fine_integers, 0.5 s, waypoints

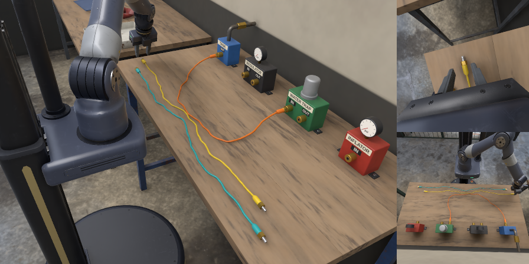R 353 516 52, -1 35 -94, 100 4 1, 40. Base. Camera -48 -833 673, 36 70 -61, 90 -45 2
35346,51570,5249,-19844,-20703,-3673,4027,0,0,0

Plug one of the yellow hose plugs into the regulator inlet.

35484,51444,4389,-19954,-20615,-3678,3627,1,-1,0
